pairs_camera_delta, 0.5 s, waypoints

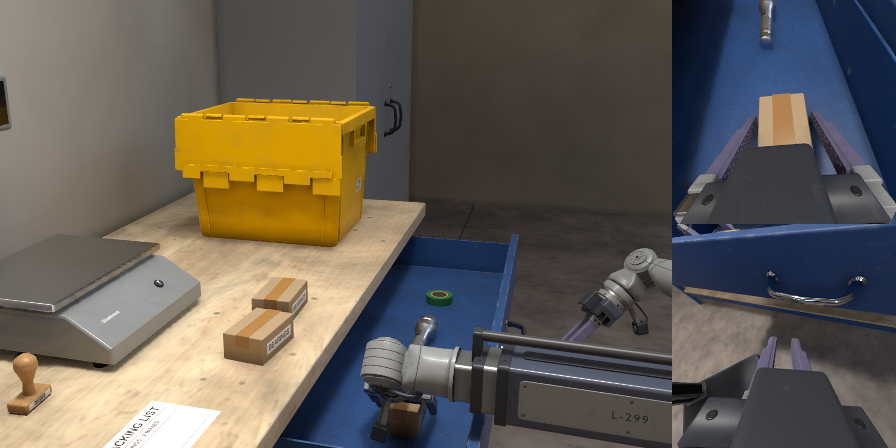R 434 253 1429, -71 70 -2, -1 1 100, 20. L 121 310 1255, 21 46 86, 96 7 -28, 80. Camera 673, -1 -96 -28

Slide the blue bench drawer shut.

R: position x=-9 y=-2 z=+1 rotation rx=+0.0 ry=-0.1 rz=+0.5 | L: position x=+16 y=-133 z=+21 rotation rx=+31.9 ry=+2.4 rz=-9.0
